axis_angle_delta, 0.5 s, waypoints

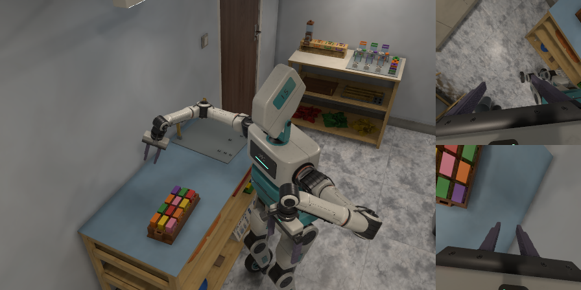R 521 -489 223, 26 -21 -94, 73 -59 34, 44. L 330 400 377, 0 0 -100, 0 -100 0, 128. Base. Camera 909 1027 1481, -37 -70 -61, -88 48 -2

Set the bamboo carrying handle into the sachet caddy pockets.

right position: -3.1 -17.9 -0.9; rotation: -0.48 -0.69 0.54 18.3
left position: 0.0 0.0 0.0; rotation: 0.98 -0.16 -0.07 0.1
base: 0.0 0.0 0.0
